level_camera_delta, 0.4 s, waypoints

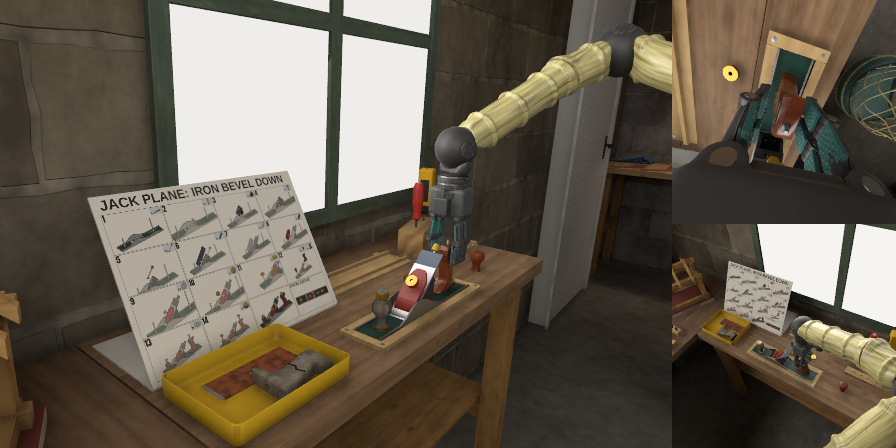R 253 331 1028, 0 100 -1, 76 -1 -64, 42. Base. Camera 426, 1 26 97, 100 -3 0

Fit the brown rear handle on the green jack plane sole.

R500500500500500500499 B500500500
